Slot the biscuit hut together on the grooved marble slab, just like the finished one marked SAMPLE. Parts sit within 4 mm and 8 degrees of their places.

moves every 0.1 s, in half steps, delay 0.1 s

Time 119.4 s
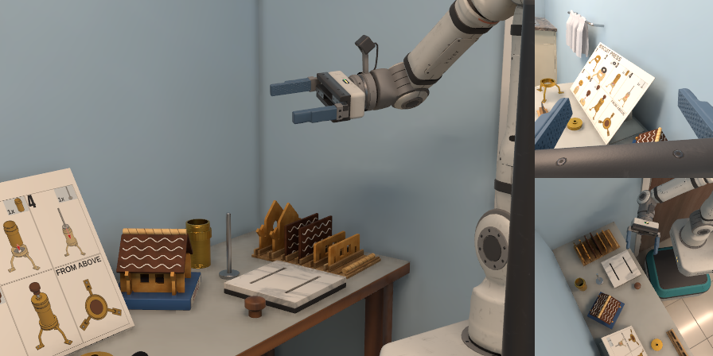C513 R505550595405509470469473591110e598497542

hold
R500504500
R500518500e500518500
R500534500e500536500
R500548500e499546502
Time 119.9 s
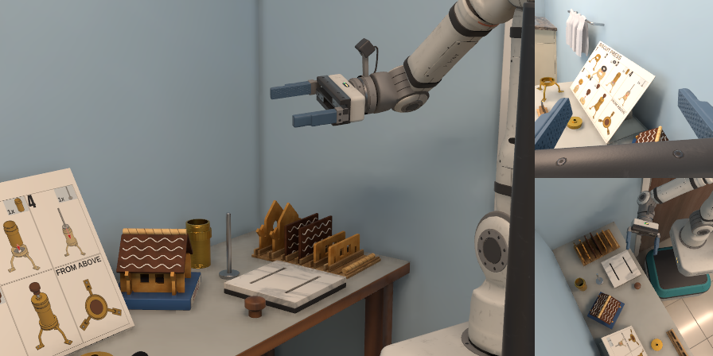C513 R505553595405509470469473591110e598498543

R500552500e498544505
R500550500e498544504
R500546500e499544502
R500542500e501544498
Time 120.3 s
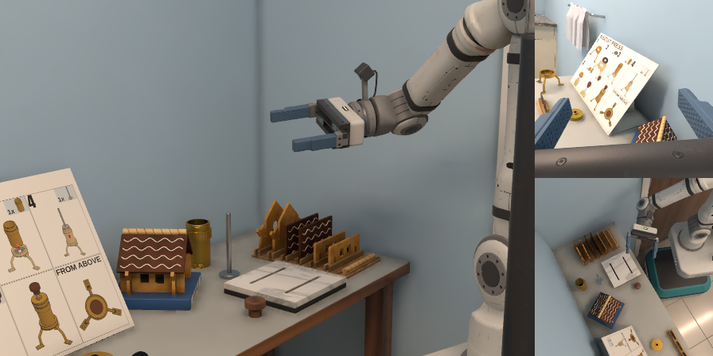C513 R505563595405509470469473591110e598507543

R500538500e502544496
R500528500e504542491
hold
hold
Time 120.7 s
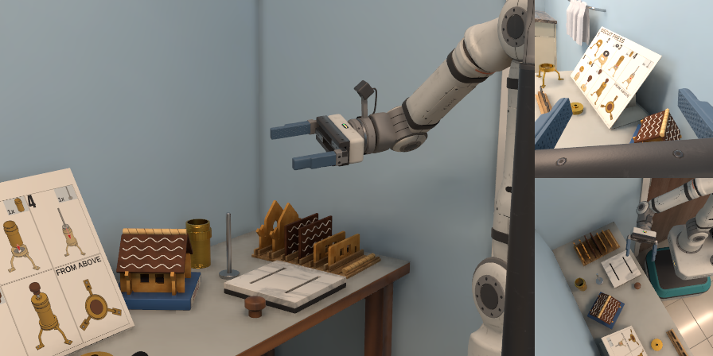C513 R505570595405509470469473591110e598516543

R500500500
hold
hold
R509500519500516496460
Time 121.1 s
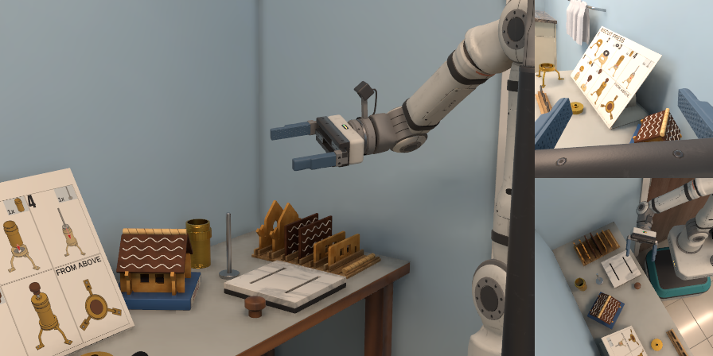C513 R505570595405509470469473591110e598517542

R518502543498534490460
R528502565496552485460
R529506581492562483460
R527510591488566483460
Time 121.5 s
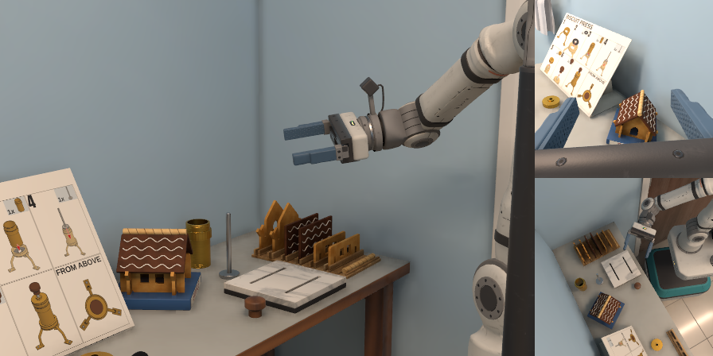C513 R509571605401516495491477597090e601517535

R523516594481566483460
R514524596477566483460
R504528594474566484460
R492532591472566485460
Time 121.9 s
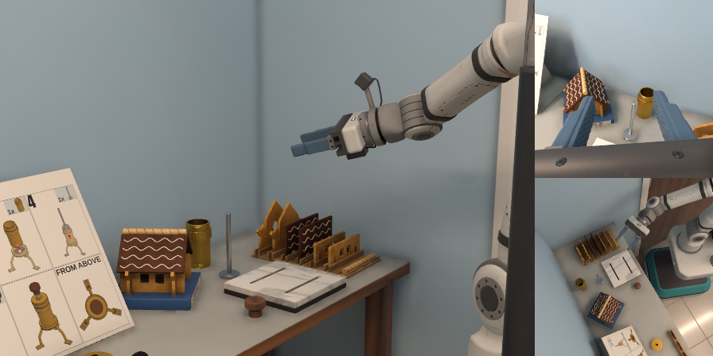C513 R513574624411529535533489594054e605519529

R485536587471564487467
R479540580470564489500
R477542575472566489500
R474540572474568488500
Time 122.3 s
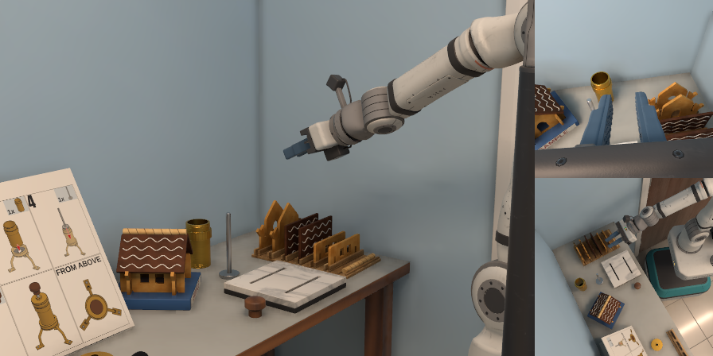C513 R510582641436546561570502571018e602517537

R475538570478568490500
R476536568483568490500
R477534564486568492500
R479534561490570493500
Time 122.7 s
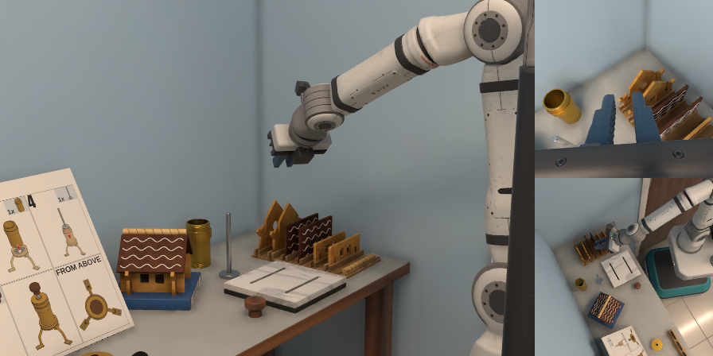C513 R505590655473560575595504531017e588518553

R479534561494570493500
R480534559496570494500
R481536557498570495500
R482536555502568496500
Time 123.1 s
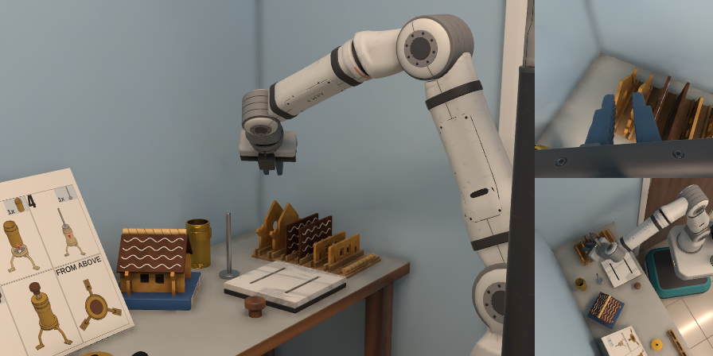C513 R501597667514565575598500481017e566525569

R483536552503562497500
R490536542504548500500
R497532531504532500500
R501518518
